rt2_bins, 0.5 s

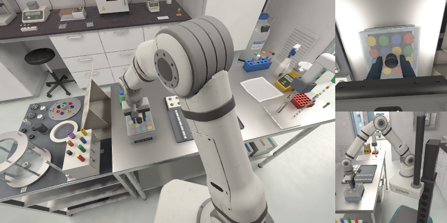R 387 398 106, -1 0 -100, -47 88 0, 38. Base. Head 13 51. Camera -2 167 699, 61 14 -78, 23 -97 0

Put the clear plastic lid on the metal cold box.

0 116 113 185 128 128 128 96 128 128 128 128 128
